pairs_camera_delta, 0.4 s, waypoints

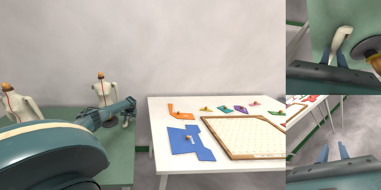R 540 481 2, 60 24 76, 68 35 -65, 32. L -120 186 868, -20 68 71, -98 -16 -12, 22. Base. Head 43 29. Camera 1325, 0 -87 -49

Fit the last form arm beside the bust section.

R: position x=+0 y=+0 z=+0 | L: position x=+1 y=-13 z=-7 rotation rx=-0.4 ry=+0.0 rz=-0.6 grip=-13 | base forward=+0 left=+0 turn_left=+0.0 | head pan=-0.1 tilt=+0.0
